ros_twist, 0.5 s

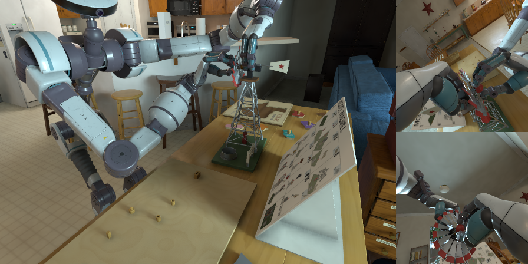R 660 247 330, 98 22 0, 12 -56 82, 15, tips 20 36 153, 34 73 155, 9 70 154. L 724 261 339, 2 -6 -100, -21 97 -7, 21, tips 21 -36 153, 30 -76 155, 6 -78 155. Camera 1108 -537 491, -56 71 -44, 79 61 -2

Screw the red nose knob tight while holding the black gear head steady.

right_twist: {linear: {x: 0.001, y: 0.000, z: 0.000}, angular: {x: -0.17, y: -0.04, z: 0.00}}
right_gripper: {position: 0.019}
right_thumb: {thumb_x: -0.003, thumb_y: -0.015, thumb_z: 0.003}
right_index: {index_x: 0.002, index_y: 0.014, index_z: 0.003}
right_middle: {middle_x: -0.001, middle_y: 0.006, middle_z: 0.001}
left_twist: {linear: {x: 0.000, y: 0.000, z: 0.000}, angular: {x: 0.00, y: 0.00, z: 0.00}}
left_gripper: {position: 0.006}
left_thumb: {thumb_x: 0.000, thumb_y: 0.000, thumb_z: 0.000}
left_index: {index_x: 0.000, index_y: 0.000, index_z: 0.000}
left_middle: {middle_x: 0.000, middle_y: 0.000, middle_z: 0.000}
